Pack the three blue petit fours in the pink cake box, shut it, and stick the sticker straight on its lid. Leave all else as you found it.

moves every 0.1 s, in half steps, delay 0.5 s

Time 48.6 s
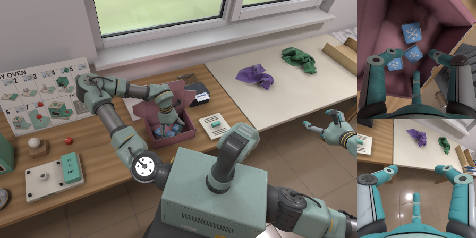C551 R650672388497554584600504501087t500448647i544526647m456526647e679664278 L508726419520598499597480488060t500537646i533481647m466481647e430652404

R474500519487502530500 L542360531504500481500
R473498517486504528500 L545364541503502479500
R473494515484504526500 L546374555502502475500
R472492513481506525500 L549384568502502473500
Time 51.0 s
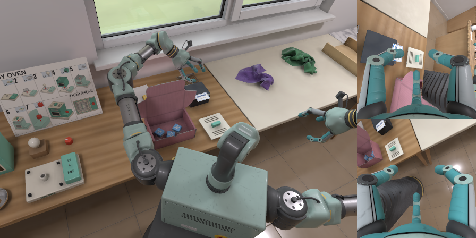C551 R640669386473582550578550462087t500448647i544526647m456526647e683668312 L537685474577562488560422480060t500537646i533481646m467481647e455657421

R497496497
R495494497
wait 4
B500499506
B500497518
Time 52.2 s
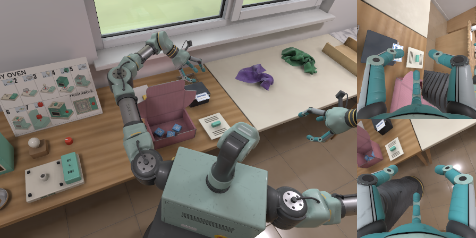C551 R640669387472582550578550462087t500448647i544526647m456526647e683668313 L536685474577562488560422481060t500537646i533481646m467481647e455657420

L500498498 B499489569
B499488574
B499488577
B499488577
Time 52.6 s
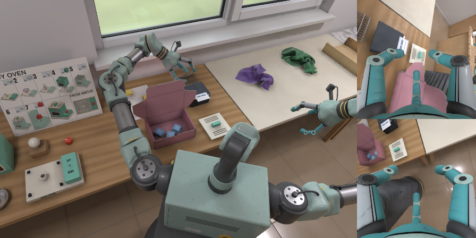C551 R633669397466582546582550471087t500448647i544526647m456526647e684668329 L520685471578563498562422488060t500537646i533481646m467481647e445657409

B499488576
B499489573
B499490567
B499491559
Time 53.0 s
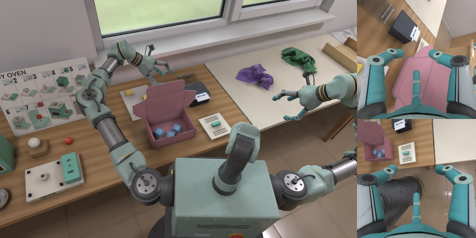C551 R617669414457582538586550490087t500448647i544526647m456526647e682668359 L490685462577562515563422502060t500537646i533481646m467481647e431657385

B499492550
B499493539
B499495527
B499498515
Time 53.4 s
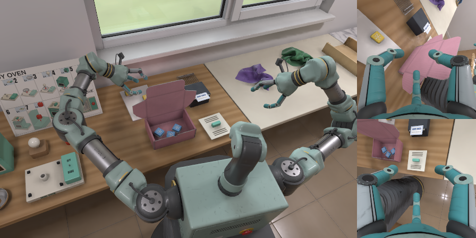C551 R597669427450582528586550509087t500448647i544526647m456526647e673668387 L463685447572562531561422515060t500537646i533481646m467481647e422657359

hold
hold
hold
hold
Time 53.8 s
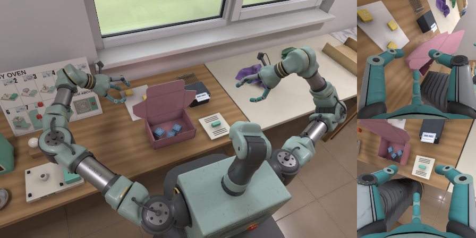C551 R585669433447582521585550519087t500448647i544526647m456526647e665668402 L450685436568562539559422522060t500537646i533481646m467481647e420657343

hold
R505508497499498506500 L505496495t500509500i507496500m493496499
R507522496499496513500 L506496490t500514500i512493500m489494499
R508542500499492523500 L507496488
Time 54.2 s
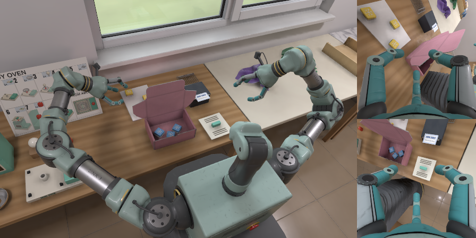C551 R584669433447582521584550520087t500448647i544526647m456526647e664668403 L449685435567562540559422523060t500537646i533481646m467481647e420657342

R501558506499488531500 L509496487i506496500
R480564519497486538500 L509496487500502500500m497498500
R456562533493484539500 L509498487
R427552548490482535500 L509498487
R408542561489482529500 L508500490
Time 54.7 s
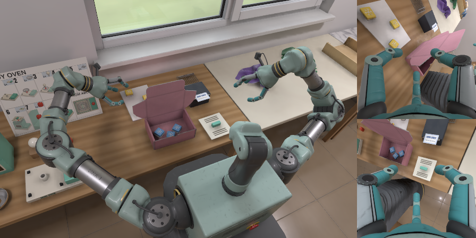C551 R585671433444580520582553521087t500448647i544526647m456526647e668670399 L450685435567562540559422523078t500547646i541477647m460477646e419657341

R393530569487482522500 L508498490
R388520572485482514500 L509498487
R386510572485482508500 L509496487502502500500
R384502575486482501500 L509496486
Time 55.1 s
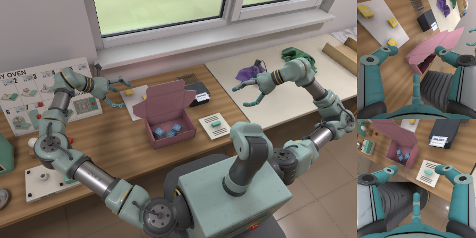C551 R581680436428568513569568525087t500448647i544526647m456526647e673675393 L451685433567563539559422523086t500551646i544474647m456474646e419657340

R387494576486480495500 L509496487
R392492575487480491500 L509496487
R410490563489484490500 L509496487
R435490546492488494500 L510496489
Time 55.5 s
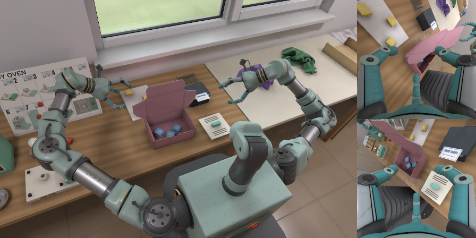C551 R565685447420560500558578526087t500448647i544526647m456526647e657684409 L453685432567563539559422523086t500551646i544474647m455474646e418657338

R461492526495494495500 L508496490
R480494513
hold
hold
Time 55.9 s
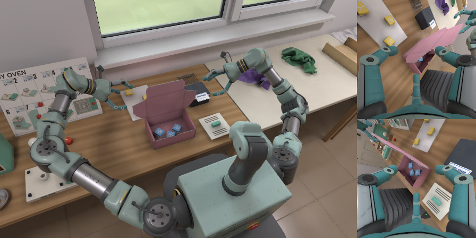C551 R547686459422561486556578526087t500448647i544526647m456526647e635682423 L454685430568562539559422522086t500551646i544474647m455474646e417657337

hold
L501498498
hold
hold
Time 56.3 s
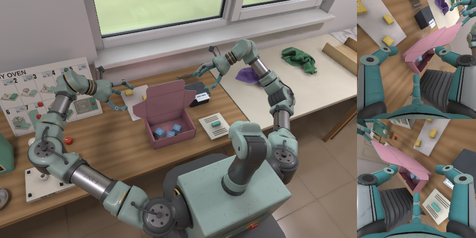C551 R541685463424562481558578526087t500448647i544526647m456526647e627679427 L455685429568562539559422521086t500551646i544474647m455474646e417657336

R484500494 L518500506
R464506488 L536504514500502502500
R439512477 L562510526
R423516471 L578516533
R416516465502498500500 L586518535
R416514465504496501500 L586514533502502501500
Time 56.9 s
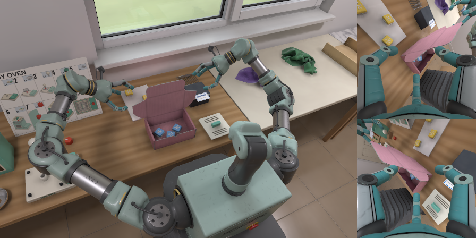C551 R540685464424563481558578525087t500448647i544526647m456526647e627679427 L455685429568562539559422521086t500551646i544474647m455474646e417657336

R429508470509488502500 L570508526509510504500
R447502478515480505500 L554502520516520506500
R466494486522472507500 L536496512521530509500
R478490487527466510500 L524490507526534512500
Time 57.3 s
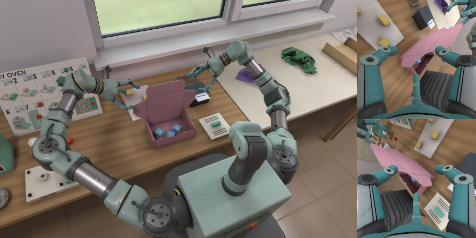C551 R531687461424563481558578526087t500448647i544526647m456526647e621681428 L464687434568563538560423521086t500551646i544474647m455474646e419657341

R491490480531464511500 L520488491530536513500
R499490469534466513500 L522490478534534514500
R505490462538468512500 L523492466537534516500e490500486
R508492457540468511500 L522492464538532520500e490494484
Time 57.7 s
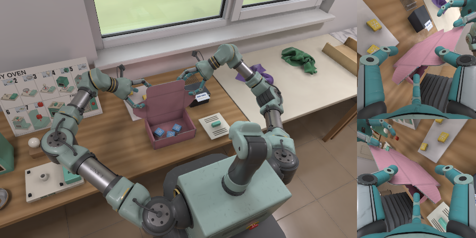C551 R520689457425563479555577533087t500448647i544526647m456526647e615682430 L475689438569563537563423513086t500551646i544474647m455474646e423658347

R509494459541468509500 L522492464534532523500e492492485
R508496463540468505500 L521494468533532525500
R503500468542468502500 L519498475531532528500t500501501
R502504473541468500500 L518504479531532528500m503499500
